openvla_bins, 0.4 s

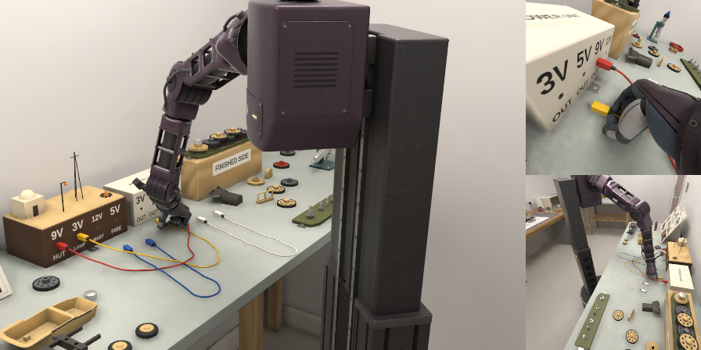R -252 137 1665, -34 79 51, 58 -25 78, 2, tips 15 27 90, 16 46 91, 5 36 62, -9 34 56, -18 33 50. Base. Camera 664, 2 -95 -32

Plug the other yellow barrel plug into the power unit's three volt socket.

127 124 126 127 129 129 0 129 134 125 129 122 124 128 128 125 128 128 126 129 128 126 128 128 128
